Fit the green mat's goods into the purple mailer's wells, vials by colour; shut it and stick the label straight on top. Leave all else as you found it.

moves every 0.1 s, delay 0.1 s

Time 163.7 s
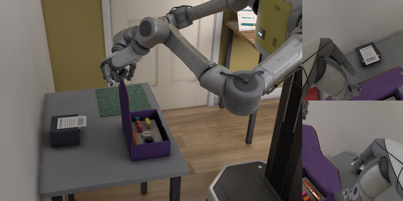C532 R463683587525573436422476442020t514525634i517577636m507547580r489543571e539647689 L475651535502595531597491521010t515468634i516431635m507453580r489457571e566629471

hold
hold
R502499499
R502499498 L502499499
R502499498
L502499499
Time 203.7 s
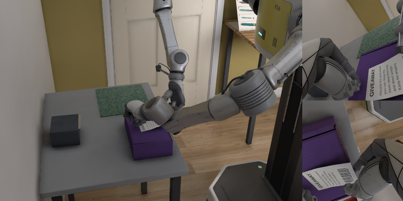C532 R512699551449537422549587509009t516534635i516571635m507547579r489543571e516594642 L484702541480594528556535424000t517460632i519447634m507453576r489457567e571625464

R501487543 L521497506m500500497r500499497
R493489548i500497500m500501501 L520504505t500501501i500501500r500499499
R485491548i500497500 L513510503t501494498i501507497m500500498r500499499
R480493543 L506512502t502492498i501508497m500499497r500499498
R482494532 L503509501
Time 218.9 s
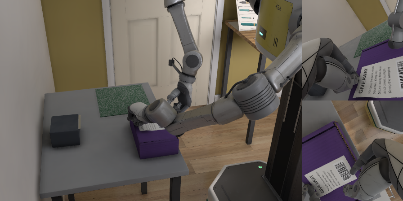C532 R515697548433551445542586528012t515532634i516573636m507547580r489544571e522580615 L486706541480594528556535425000t519448631i517438637m507452568r489454560e572628464

Ri500497500 L500505501t500499499
Lt500499499i502512496
Lt500499499
R500498503 L500504501t500500499
R502492513 L501495501i502510496
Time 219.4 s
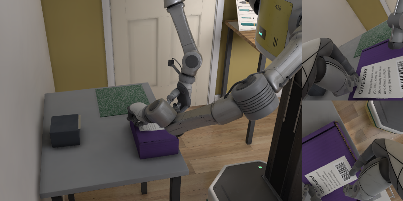C532 R514697549433551445542586528010t515532634i517570636m507547580r489544571e522580615 L486706542480594528556535425000t519450629i517440636m507452568r489454560e572628464

R503486525e495490526 L503487501i502510497
R498484539e490497548 L511485504t500501500i501504499m500499498r500499499
R491486548500500500500e488506567 L520489507t499504501i500500501m500500501r500500501
R485489552e491511575 L524494508t498512502i500497501m500502513r500503511
R483492549e497510571 L525498508t498510502i500498501
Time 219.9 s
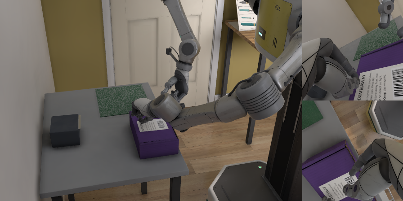C532 R512691566434551445542586529010t515532634i517570636m507547580r489544571e519578634 L491702543480594528556534425000t518456631i518441637m507451568r489454561e574625461

R485495539e502509553 L523499507i500501500
R490497528e504504534 L520500506500500500500t499503501
R495498515e502499518 L513499502i500501500
Re501501503 Lt500500501i500501500
L501499500500500500500t500501500i500505499
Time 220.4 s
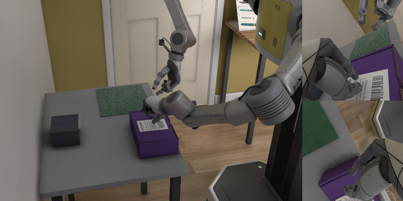C532 R506689582434551445542586529010t515532634i517570636m507547580r489544571e519581660 L501701546479594527556534425002t516465633i518442636m507453580r489456571e580627456

L500500501t501496499i501509497m500500498r500500498
Lt502491497i502513495m500500496r500500497
Lt499502501i499496501m499500500r500500501
R502499500 Lt500500501
R502498500 Lt500499501
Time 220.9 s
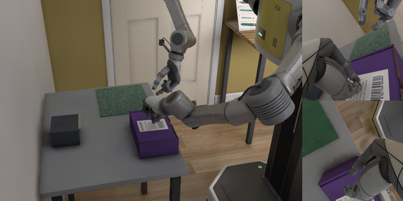C532 R506689581434551445542586529010t515532634i517570636m507547580r489544571e519581660 L501701546480594527556534425000t516465633i519450634m507453579r489456570e580627456

Lt500496500m500500501
Lt501496500
Lt501496500
Lt501496501i500498501
L501502500t501496500
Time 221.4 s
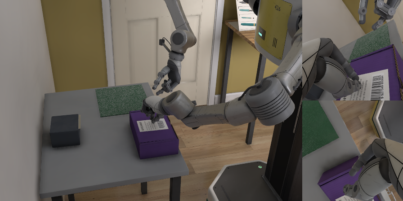C532 R506689581434551445542586529010t515532634i517570636m507547580r489544571e519581660 L501701546480594527556534425000t517461634i518446635m506453580r489456572e580627456

L502506500500499500500t501495500
L502509500t500497499i500502499
L501510500t501494498i501507498m500500499r500500499
L501508500i501506498m500500496r500500497
L501507500i501507498r500500497
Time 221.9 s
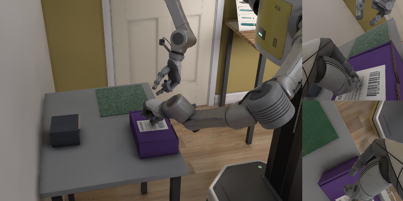C532 R506689581434551445542586529010t515532634i517570636m507547580r489544571e519581660 L501705545479594527557534425000t517457634i518444636m506453580r489456571e581631457

L501507501t501492497i502511496m501500497r500500497
Lt502492497i502513495m501500497r500500497
L501504502m500500497r500500497
L501499502i502512496m500500497r500500497
L501494502t501493497i502511496m500500497r500499497
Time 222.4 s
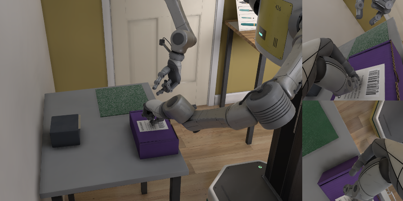C532 R506689581434551445542586529010t515532634i517570636m507547580r489544571e519581659 L501705545479594527557534425000t518455633i518445636m507453574r489456566e581631457

L502489501t501496498i501507497m500500497r500499497
L507487502t500500499i500502499m500500497
R502499500 L515490504m500499499r500499499
L520496504m500499501r500500501
L522502504m500500503r500500502
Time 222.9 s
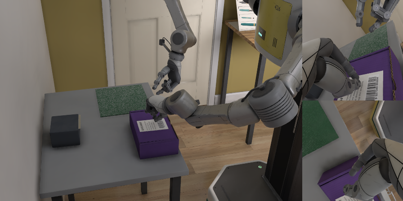C532 R506689581434551445542586529010t515532634i517570636m507547580r489544571e519581660 L505701546479594527557534425000t517458633i519445635m507453570r489455562e582628455

L517505504
L509508503
L503509501m500500501r500500501
L502510501
L501508501
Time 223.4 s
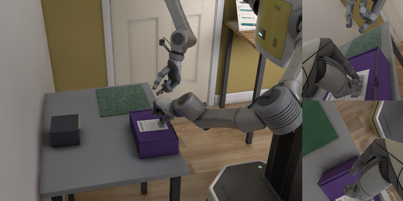C532 R506689581434551445542586529010t515532634i517570636m507547580r489544571e519581659 L510705548479594527557534425000t517458633i519445635m507453573r489455565e587634454

L501506501
L501506501t501496499i501507498
L500506501t501493498i501511496m500499498r500500498
Lm500500497r500499497
Li501510496m500500497
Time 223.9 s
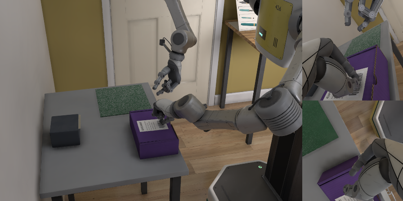C532 R507689581434551445542586529010t515532634i517570636m507547580r489544571e519581659 L510706547479594527557534425000t518455632i519445636m507452572r489455564e587634454

Lt501495498m500500497r500499498
Li502509497r500499498
Lm500499498
Rt500497500i500503500 L500499502t500499499i501506498m500499500r499500500
Rt499494500i500506500 L501488502t498510501i499493501m500501505r500502504
Rt499491500i500509500 L503474498t496522501i497475502m500500506r500503508
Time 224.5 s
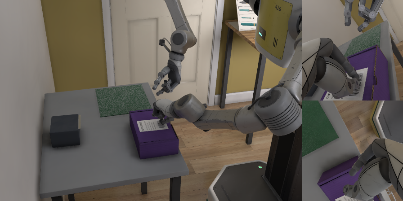C532 R506689581434551445542586529013t515530634i517571636m507547580r489544571e519581659 L510705547480594527557534425000t518457632i520445636m507452569r489454561e587634454

Rt499491500i500509500 L507462491t496523501i498472501m500502509r500500507
L513460482t497516501i498482500m500500507r500501506
L518465474t499506501i499495499m500500502r500501504
L520470469t500500501i499500499m500500502
L519472469i499501499
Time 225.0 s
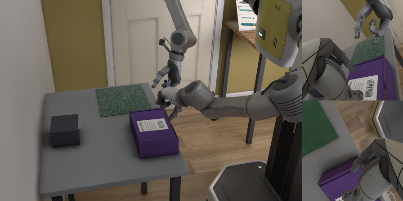C532 R506689581434551445542586529027t514521634i517581636m507547580r489544571e519581660 L517686537479594527557534425028t514480634i517419636m507453578r489457571e595614444

L517476473i500501499
L513482480t500499500
L508489489t500499500i500501500
L504495496
Lt500499500
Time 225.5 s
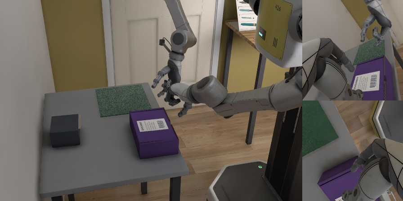C532 R506689581434551445542586529028t514520634i517581636m507547580r489544571e519581660 L523678528479594527557534425026t514479634i516420636m507453580r489457572e603604440

Lt500499500i500501499
hold
Li500501500
hold
hold
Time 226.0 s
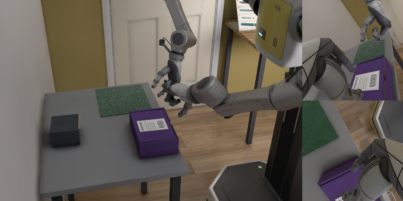C532 R506689581434551445542586529028t514520634i517581636m507547580r489544571e519581659 L523678527479594527557534425024t514478634i516421635m507453580r489457572e604604440

hold
hold
hold
hold
hold
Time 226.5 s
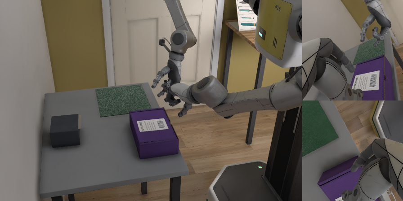C532 R506689581434551445542586529028t514520634i517581636m507547580r489544571e519581659 L523678527479594527557534425024t514478634i516421636m507453580r489457572e604604440

done
